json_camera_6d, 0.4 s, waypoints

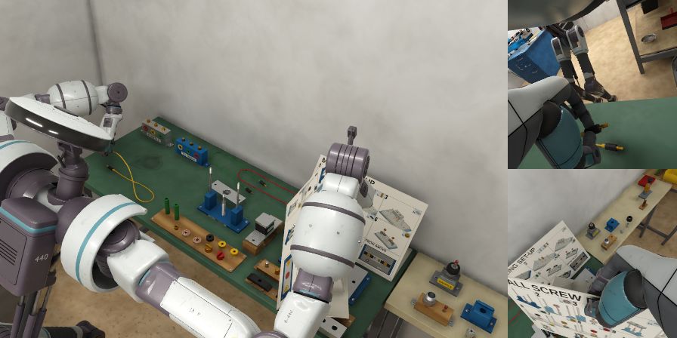R 223 74 1301, -39 21 89, 83 50 25, 0, tips 21 50 152, 29 66 153, 6 67 154. L -603 -68 2016, -6 76 64, 8 -64 76, 0, tips 23 -45 131, 27 -70 134, 9 -56 79. Base. Camera 2150, 6 -77 -63
{"right": {"position": [0.223, 0.074, 1.301], "rotation": [0.392, -0.841, 0.373, 0.831, 0.497, 0.248], "gripper": 0.000, "thumb": [0.021, 0.050, 0.152], "index": [0.029, 0.066, 0.153], "middle": [0.006, 0.067, 0.154]}, "left": {"position": [-0.603, -0.068, 2.016], "rotation": [-0.995, -0.096, 0.024, 0.080, -0.640, 0.764], "gripper": 0.000, "thumb": [0.023, -0.045, 0.131], "index": [0.027, -0.070, 0.134], "middle": [0.009, -0.056, 0.079]}, "base": [0.000, 0.000, 0.000]}

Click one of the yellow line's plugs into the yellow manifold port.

{"right": {"position": [0.223, 0.073, 1.299], "rotation": [0.393, -0.841, 0.373, 0.830, 0.499, 0.250], "gripper": 0.000, "thumb": [0.030, 0.091, 0.130], "index": [0.029, 0.038, 0.138], "middle": [0.007, 0.051, 0.145]}, "left": {"position": [-0.584, -0.095, 2.035], "rotation": [-0.863, 0.291, -0.413, -0.501, -0.598, 0.625], "gripper": 0.000, "thumb": [0.028, -0.065, 0.121], "index": [0.032, -0.050, 0.122], "middle": [0.009, -0.056, 0.079]}, "base": [0.000, 0.000, 0.000]}
